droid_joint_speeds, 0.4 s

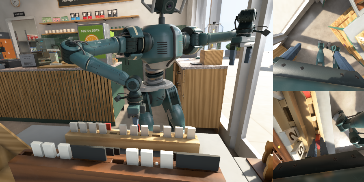R joints 78 78 -113 127 -115 65 0, 296 -317 53, 0 -1 -100, -83 55 0, 11. L joints 96 60 -78 121 -79 103 -118, 373 238 307, 0 0 -100, 0 -100 0, 110. Torso joints 407. Base. Camera 839 -545 414, -87 38 -30, 42 91 -5

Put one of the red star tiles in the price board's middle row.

[0.24, 0.18, 0.24, 0.16, 0.35, 0.35, -0.17, 1.00, 0.00, 0.00, 0.00, 0.00, 0.00, 0.00, 0.00, 0.00, 0.000, 0.000, 0.000, 0.000]
